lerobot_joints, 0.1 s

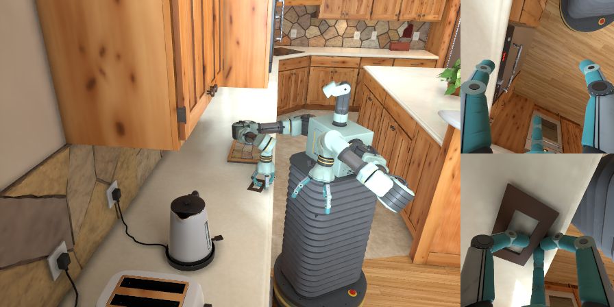R joints 86 21 -81 119 -132 122 102, 387 -44 -1, 0 0 -100, -70 72 0, 15, tips 0 -23 132, 12 7 131, -7 7 133. L joints 102 66 -67 130 -131 144 -145, 363 321 147, 17 5 -98, -89 -42 -18, 142, tips 0 82 147, 71 -41 147, -71 -41 147. Torso joints 306. Base. Camera 1100 1232 891, -34 -83 -44, -92 38 1
{"right_j1.pos": 85.8, "right_j2.pos": 21.4, "right_j3.pos": -80.8, "right_j4.pos": 119.4, "right_j5.pos": -131.9, "right_j6.pos": 122.0, "right_j7.pos": 101.6, "right_grip.pos": 10, "right_thumb_x.pos": 0.0, "right_thumb_y.pos": -22.7, "right_thumb_z.pos": 132.3, "right_index_x.pos": 12.2, "right_index_y.pos": 7.0, "right_index_z.pos": 130.7, "right_middle_x.pos": -6.7, "right_middle_y.pos": 6.8, "right_middle_z.pos": 132.6, "left_j1.pos": 102.5, "left_j2.pos": 65.7, "left_j3.pos": -67.3, "left_j4.pos": 130.3, "left_j5.pos": -130.8, "left_j6.pos": 143.8, "left_j7.pos": -144.6, "left_grip.pos": 100, "left_thumb_x.pos": 0.0, "left_thumb_y.pos": 82.0, "left_thumb_z.pos": 146.6, "left_index_x.pos": 71.1, "left_index_y.pos": -41.0, "left_index_z.pos": 146.6, "left_middle_x.pos": -71.1, "left_middle_y.pos": -41.0, "left_middle_z.pos": 146.5, "t1.pos": 306.4, "forward.pos": 0.0, "left.pos": 0.0, "turn_left.pos": 0.0}

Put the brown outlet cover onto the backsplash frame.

{"right_j1.pos": 86.6, "right_j2.pos": 21.4, "right_j3.pos": -80.4, "right_j4.pos": 119.4, "right_j5.pos": -131.2, "right_j6.pos": 122.5, "right_j7.pos": 101.4, "right_grip.pos": 0, "right_thumb_x.pos": 0.0, "right_thumb_y.pos": -18.7, "right_thumb_z.pos": 130.8, "right_index_x.pos": 11.5, "right_index_y.pos": 6.7, "right_index_z.pos": 130.3, "right_middle_x.pos": -3.4, "right_middle_y.pos": 2.2, "right_middle_z.pos": 129.5, "left_j1.pos": 102.5, "left_j2.pos": 65.7, "left_j3.pos": -67.3, "left_j4.pos": 130.3, "left_j5.pos": -130.8, "left_j6.pos": 143.8, "left_j7.pos": -144.6, "left_grip.pos": 100, "left_thumb_x.pos": 0.0, "left_thumb_y.pos": 82.0, "left_thumb_z.pos": 146.6, "left_index_x.pos": 71.1, "left_index_y.pos": -41.0, "left_index_z.pos": 146.5, "left_middle_x.pos": -71.1, "left_middle_y.pos": -41.1, "left_middle_z.pos": 146.5, "t1.pos": 306.4, "forward.pos": 0.0, "left.pos": 0.0, "turn_left.pos": 0.0}
